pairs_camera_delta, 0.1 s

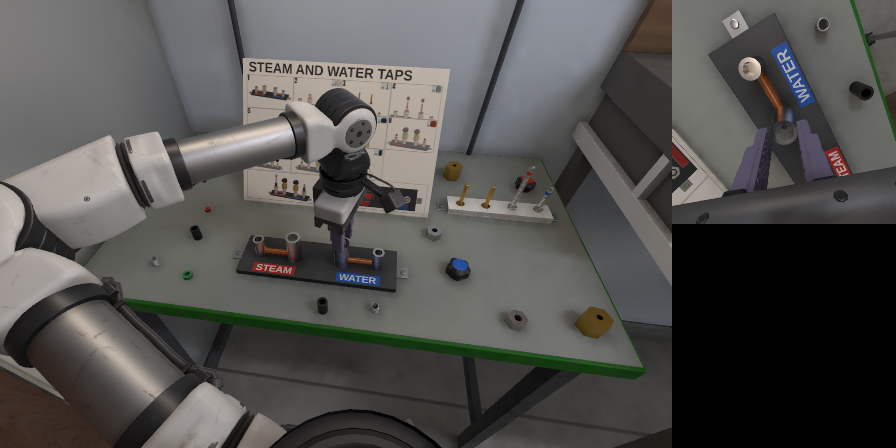R 11 25 579, 0 70 72, -40 66 -64, 27. Base. Head 8 46. Camera 517, 0 -70 -72

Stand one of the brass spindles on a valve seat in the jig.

position x=+0 y=-2 z=-2 grip=+5 | base forward=+0 left=+0 turn_left=+0.0
